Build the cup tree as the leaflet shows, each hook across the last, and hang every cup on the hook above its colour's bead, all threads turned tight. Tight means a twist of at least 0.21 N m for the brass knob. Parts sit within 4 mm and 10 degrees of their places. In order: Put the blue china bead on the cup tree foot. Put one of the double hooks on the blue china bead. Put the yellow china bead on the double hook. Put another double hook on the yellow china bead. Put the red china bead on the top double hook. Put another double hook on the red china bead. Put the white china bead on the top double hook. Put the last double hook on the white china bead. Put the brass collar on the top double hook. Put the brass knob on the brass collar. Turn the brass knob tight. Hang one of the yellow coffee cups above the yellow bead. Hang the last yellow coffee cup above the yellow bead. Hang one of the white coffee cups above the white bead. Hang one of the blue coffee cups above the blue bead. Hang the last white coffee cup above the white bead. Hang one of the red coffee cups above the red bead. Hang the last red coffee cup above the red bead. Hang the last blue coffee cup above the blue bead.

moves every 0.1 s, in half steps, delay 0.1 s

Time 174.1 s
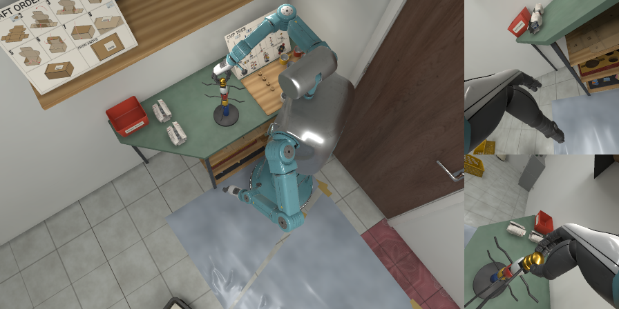C569 R474855487500600501400500496024t515526624i524565625m507565625e551806539 L489946360500600500589500454096t515512623i521394624m504394625e549852308

R498500501500550500500
R498500501500552500500t503517496i499494498
R497500499500552500500
R497500499501550502500
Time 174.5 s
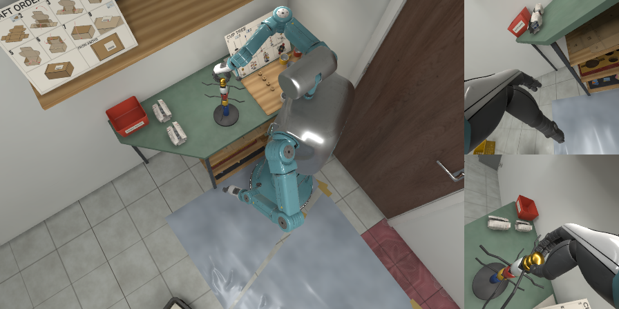C569 R474855487500600501405500532024t515526624i524565625m507565625e546806535 L489946360500600500589500454096t515512623i521394624m504394625e549852308

R497500499501542502500e473494477
R497500499500526500500
hold
hold
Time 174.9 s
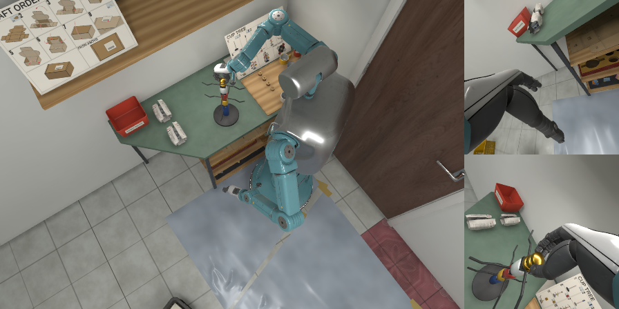C569 R474855487500600501414500550024t514526624i524565625m507565625e542805532 L489946360500600500589500454096t515512623i521394624m504394625e549852309

hold
Rt502511497i499497499m499495498
R499502498498492501500t500502500i500499500m500499500
R499502498497454499500t500499500i500501500m500501500
R499502498499414498500t500499500i500502500m501502500
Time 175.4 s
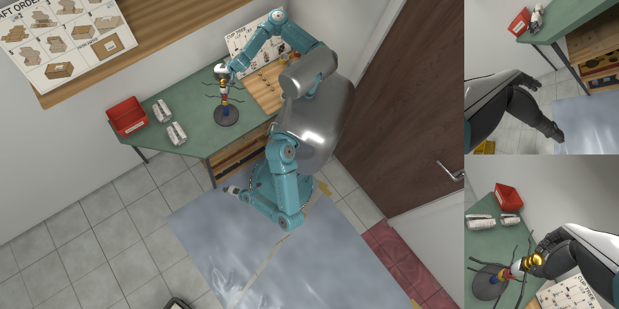C569 R474855487500600501411499546026t514524624i524565625m506565626e544806534 L488946360500600500589500454096t515512623i521394624m504394625e549852309

R500502500499394498500t500499500i500503500m500502500
R501502502498392501500t500498500i500503500m500502500e547494531
R500500500498398501500t500495500i500505501m500507500
R498498501498404501500t501497500m500506500
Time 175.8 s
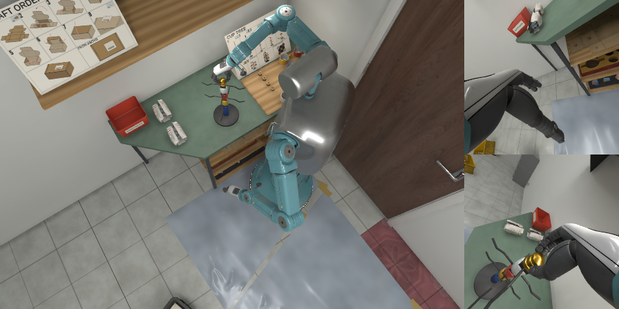C569 R474856487501600501403501475031t514522625i524568625m507568626e553806541 L489946360500600500589500454096t515512623i521394624m504394625e549852309

R498498501498408501500i500504500
R498500501498408501500e476518485
R500500500500404500500t500501500
R499500498500398500500
